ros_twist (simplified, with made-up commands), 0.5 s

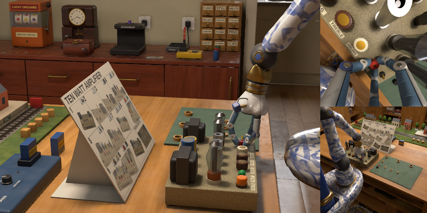R 351 73 76, 17 4 -99, 52 -85 5, 14, tips 0 -14 145, 16 7 147, -11 9 146. Base. Camera 341 1435 594, 17 -94 -30, -98 -18 0

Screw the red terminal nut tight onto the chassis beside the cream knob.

twist: {linear: {x: 0.001, y: 0.000, z: 0.001}, angular: {x: 0.35, y: 0.08, z: -2.00}}
gripper: {position: 0.000}
thumb: {thumb_x: 0.000, thumb_y: 0.000, thumb_z: 0.000}
index: {index_x: -0.005, index_y: 0.008, index_z: -0.002}
middle: {middle_x: -0.007, middle_y: -0.007, middle_z: 0.000}
cmd_vel: {linear: {x: 0.000, y: 0.000}, angular: {z: 0.000}}
